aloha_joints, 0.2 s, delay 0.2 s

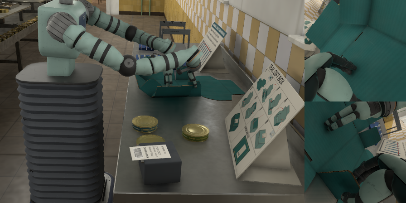R joints 60 18 -15 51 92 -92 -59, 629 -99 64, 33 4 -94, -11 99 0, 21, tips 13 23 104, 18 57 104, 4 57 105. L joints 61 32 -59 77 105 -65 -22, 507 20 14, 1 -2 -100, -12 99 -2, 76, tips 13 5 104, 18 -83 106, 4 -84 105. Torso joints 298. Base. Camera 380 -1629 610, 3 92 -39, 100 -2 3
[1.060, 0.563, -1.028, 1.350, 1.824, -1.138, -0.376, 0.95, 0.013, 0.005, 0.104, 0.018, -0.083, 0.106, 0.004, -0.084, 0.105, 1.048, 0.313, -0.266, 0.894, 1.603, -1.611, -1.027, 0.27, 0.013, 0.023, 0.104, 0.018, 0.057, 0.104, 0.004, 0.057, 0.105, 0.298, 0.000, 0.000, 0.000]

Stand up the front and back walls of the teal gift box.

[1.056, 0.552, -1.036, 1.329, 1.827, -1.145, -0.386, 0.90, 0.012, 0.002, 0.105, 0.018, -0.083, 0.106, 0.006, -0.082, 0.106, 1.069, 0.305, -0.263, 0.852, 1.593, -1.592, -1.056, 0.22, 0.013, 0.025, 0.104, 0.017, 0.055, 0.105, 0.004, 0.055, 0.105, 0.297, 0.000, 0.000, 0.000]
